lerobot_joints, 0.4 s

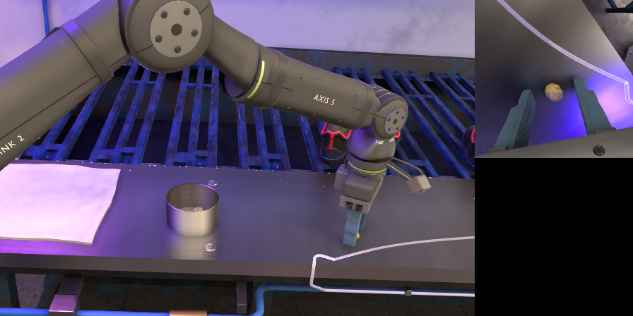R joints 62 67 44 0 69 -125, 372 -648 16, 0 0 -100, -90 44 0, 46. Camera -417 -396 567, 88 -5 -47, -2 -100 6
{"j1.pos": 61.5, "j2.pos": 67.3, "j3.pos": 43.6, "j4.pos": 0.1, "j5.pos": 69.3, "j6.pos": -125.4, "grip.pos": 42}

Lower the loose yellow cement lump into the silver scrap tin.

{"j1.pos": 61.5, "j2.pos": 67.3, "j3.pos": 43.7, "j4.pos": 0.1, "j5.pos": 69.2, "j6.pos": -125.4, "grip.pos": 6}
